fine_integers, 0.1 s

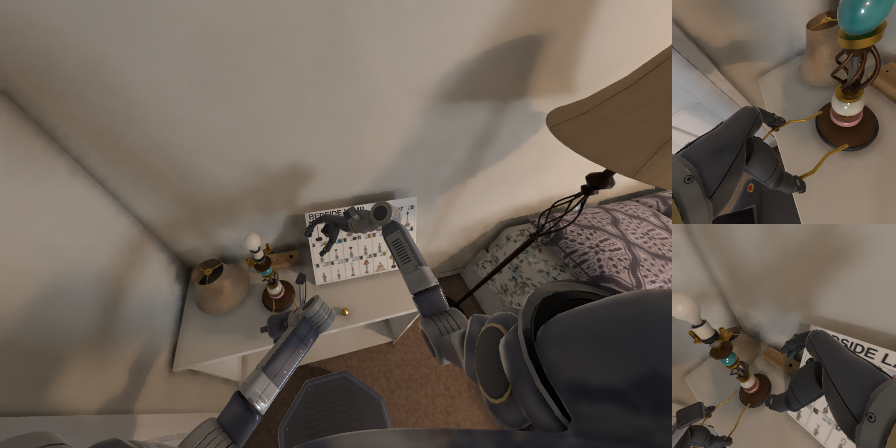R 512 -48 267, -24 67 -71, 94 34 0, 70, tips 16 4 125, 24 89 126, 7 89 126, -10 41 66, -22 39 59. L 354 90 90, 25 -4 -97, 0 -100 4, 92, tips 15 7 124, 24 -101 126, 6 -97 125, -10 -42 56, -22 -42 51. Base. Camera 108 -18 842, 62 -15 -77, -23 -97 0
51220,-4846,26707,-13946,-19938,-5799,7025,1553,418,12469,2361,8941,12553,672,8945,12577,-972,4054,6568,-2164,3859,5926,35439,8991,9014,30748,134,3888,9162,1524,731,12364,2379,-10132,12565,631,-9732,12510,-979,-4202,5619,-2167,-4151,5096,0,0,0

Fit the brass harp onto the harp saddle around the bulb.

51269,-4868,26683,-13951,-19939,-5795,6997,1521,357,12434,2362,8960,12539,674,8942,12581,-973,4055,6578,-2136,3870,5893,35054,9631,10247,30773,-2152,2766,7701,1628,-773,12567,2335,-9753,12648,627,-9319,12520,-1010,-4143,5642,-2099,-4070,5132,17,-14,-1
